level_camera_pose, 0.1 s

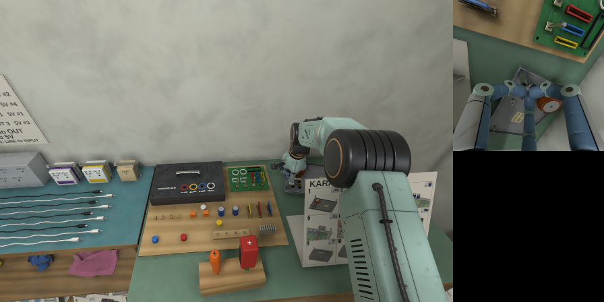R 257 675 614, 3 99 15, 16 -15 98, 4, tips 0 -12 132, 7 6 132, -6 5 132. Base. Camera 762, 0 66 75, 100 0 0
R564669404503599515516485598004t500500500i500500500m500500500 B500500500

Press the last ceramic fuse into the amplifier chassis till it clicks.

R574669406503599516518484597000t500504498i498497498m502496497
